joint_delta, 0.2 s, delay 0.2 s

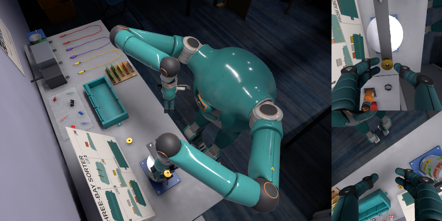R joints 130 59 -62 128 120 -96 48, 320 -78 217, 0 -1 -100, 59 81 0, 37, tips 0 -27 146, 12 27 147, -12 27 147. L joints 119 64 -64 100 -75 104 -128, 498 152 203, 1 1 -100, -97 24 0, 30, tips 0 24 145, 12 -24 146, -12 -22 147. Torso joints 381. Base. Camera 648 342 1007, -32 -43 -84, -81 59 0

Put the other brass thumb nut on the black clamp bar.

R499500499501499501500501t500500500i500500500m500500500 L557420458443514486677509t500504500i500496500m500494500 T501 B500500500
